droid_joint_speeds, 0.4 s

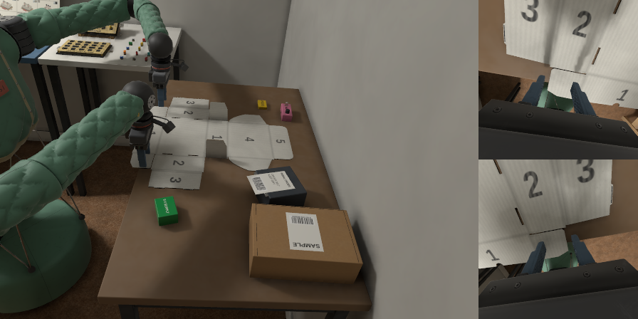R joints 91 57 -86 125 94 -90 69, 626 -211 37, 0 7 -100, -1 -100 -7, 50. L joints 98 50 -94 124 96 -85 73, 630 147 39, 0 -7 -100, -1 -100 7, 50. Torso joints 458. Base. Camera 831 -1079 704, 8 79 -60, 100 -3 9

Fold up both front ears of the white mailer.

[-0.03, 0.00, -0.01, 0.01, -0.04, 0.02, 0.00, 0.55, -0.03, 0.00, -0.01, 0.00, -0.04, 0.02, 0.01, 0.54, 0.000, 0.000, 0.000, 0.000]
